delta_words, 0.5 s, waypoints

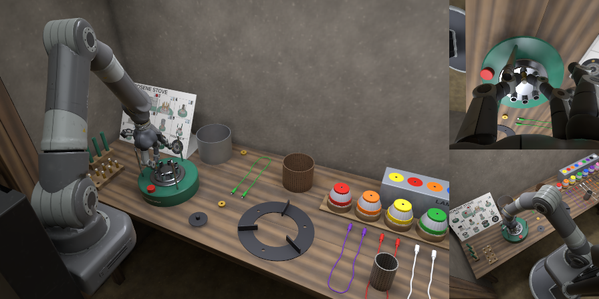R -354 837 1107, 1 100 5, 23 -5 97, 7, tips 0 -16 176, 30 94 176, 0 14 178, -30 106 171. Base. Camera 1764, -5 58 81, 100 8 0

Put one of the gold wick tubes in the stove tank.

R down 1 open 10t500495500i500500500m500506501r500500500
